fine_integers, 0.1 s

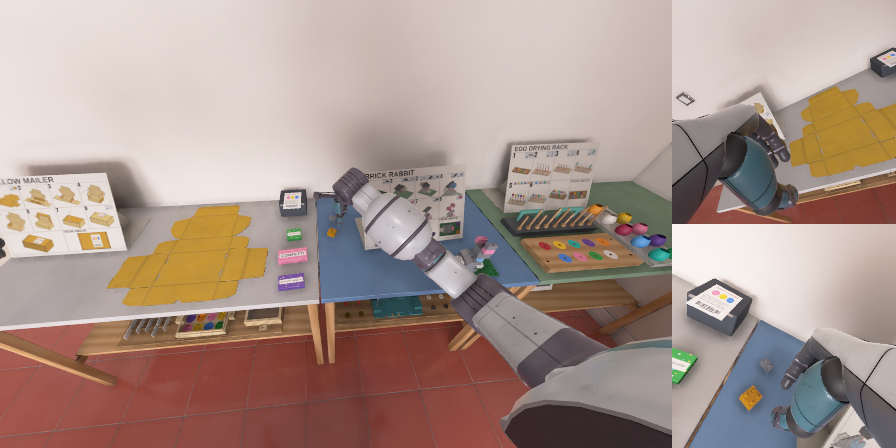R 794 -256 114, 0 4 -100, 94 -35 -1, 15, tips 21 34 153, 23 83 155, 8 54 93. L 589 478 393, 1 0 -100, -100 0 -1, 36, tips 21 -30 154, 30 -86 154, 5 -87 154. Base. Camera 169 -26 711, 69 -23 -69, -32 -95 0
79420,-25606,11373,-25534,-17734,-431,1483,2100,3352,15326,2311,8307,15491,808,5443,9315,58920,47814,39347,-22218,22142,-105,3566,2068,-3023,15364,2986,-8600,15426,539,-8658,15418,0,0,0

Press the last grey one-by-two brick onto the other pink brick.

84530,-25624,8852,-27099,-15734,-205,1467,2109,3333,15329,2216,8288,15488,848,5439,9277,58887,47795,39378,-22219,22148,-132,3565,2084,-3016,15367,2990,-8677,15431,542,-8662,15414,-2,0,1
